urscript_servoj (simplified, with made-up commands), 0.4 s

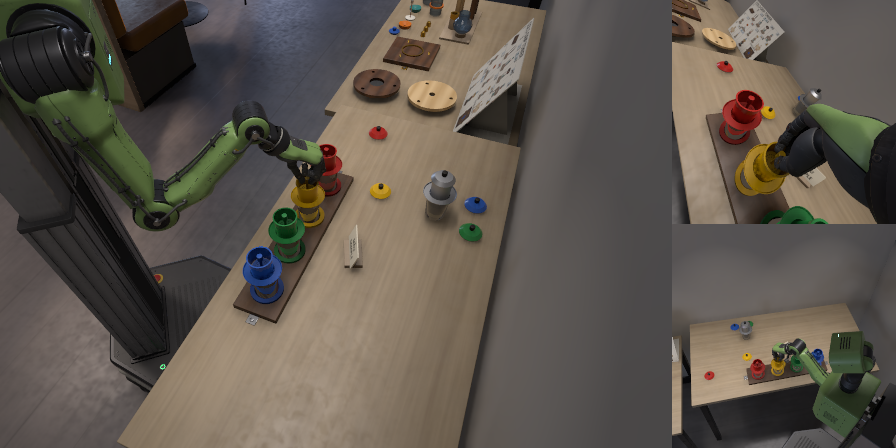R joints 5 2 126 -94 3, 469 -166 159, 0 0 -100, 100 -4 0, 4, tips 15 37 124, 24 57 126, 6 56 125, -10 43 57. Torso joints 785. Base. Camera 309 -908 900, 19 61 -77, 95 -30 0
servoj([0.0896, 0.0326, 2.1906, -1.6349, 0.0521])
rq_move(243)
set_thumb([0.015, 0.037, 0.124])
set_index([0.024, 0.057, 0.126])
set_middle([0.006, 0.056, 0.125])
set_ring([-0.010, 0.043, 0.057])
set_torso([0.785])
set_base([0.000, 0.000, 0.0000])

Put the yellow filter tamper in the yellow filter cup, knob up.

servoj([0.0834, 0.0296, 2.1815, -1.6202, 0.0506])
rq_move(225)
set_thumb([0.015, 0.034, 0.125])
set_index([0.024, 0.061, 0.126])
set_middle([0.006, 0.061, 0.125])
set_base([0.000, 0.000, -0.0001])
